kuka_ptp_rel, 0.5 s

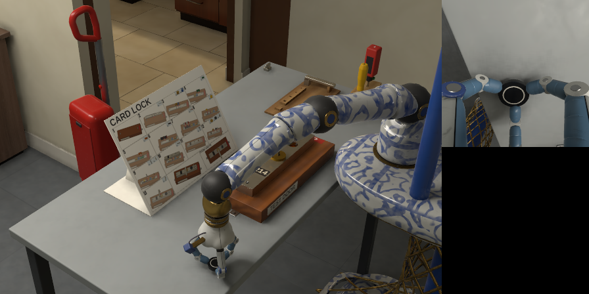R joints -67 73 12 40 -13 68 114, 270 613 15, 1 1 -100, 78 -62 0, 39, tips 0 -30 133, 23 13 132, -23 13 132. Torso joints 582. Base. Camera -428 1508 1151, 50 -66 -56, -79 -61 0

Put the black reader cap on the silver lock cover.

PTP_REL {A1 0.09, A2 -1.29, A3 0.00, A4 0.42, A5 0.18, A6 0.87, A7 -0.07}
GRIP(24.3)
